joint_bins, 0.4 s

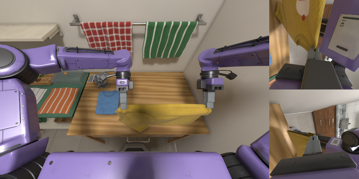R joints 155 19 -4 108 23 -123 -45, 313 -339 1117, -79 -1 -62, -62 -1 79, 3. L joints 118 24 63 100 21 -117 12, 308 49 1117, -79 -2 -61, -61 -1 79, 4. Torso joints 802. Base. Head 0 54. Camera 123 0 1508, 58 0 -81, 0 -100 0

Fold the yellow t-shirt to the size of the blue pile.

108 134 138 112 107 155 118 8 119 121 123 112 102 137 113 9 128 128 128 128 128 128
